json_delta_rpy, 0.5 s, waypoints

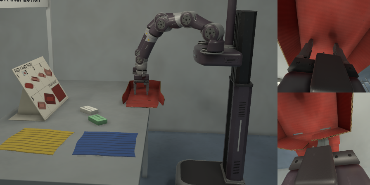R 512 -159 28, 1 20 -98, 100 5 2, 0. L 480 2 15, 0 0 -100, -100 -6 0, 70. Base. Camera 266 2083 580, 11 -96 -26, -99 -11 1

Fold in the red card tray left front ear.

{"right": {"position": {"x": 9.9, "y": 56.3, "z": -0.2}, "rotation": {"roll": 0.1, "pitch": 3.4, "yaw": 0.8}}, "left": {"position": {"x": -2.1, "y": 1.4, "z": -4.8}, "rotation": {"roll": 0.1, "pitch": -0.3, "yaw": 0.1}, "grip": 0.75}, "base": {"forward": -0.1, "left": 0.0, "turn_left": 0.0}}
